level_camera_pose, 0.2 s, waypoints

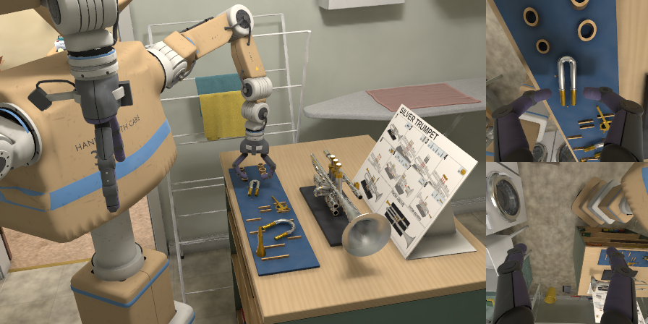R -200 304 596, 0 100 0, -17 0 99, 126, tips 0 -74 146, 0 74 147. L -7 738 1361, -6 100 -3, 99 6 -10, 45, tips 0 31 130, 0 -30 131. Base. Camera 784, -3 44 90, 100 6 0
R450576399500600500483500599126t500500500i500500500 L498684590494600497599506490045t500500500i500500500 B500500500

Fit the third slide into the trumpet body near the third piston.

L498689590496600497599504490045
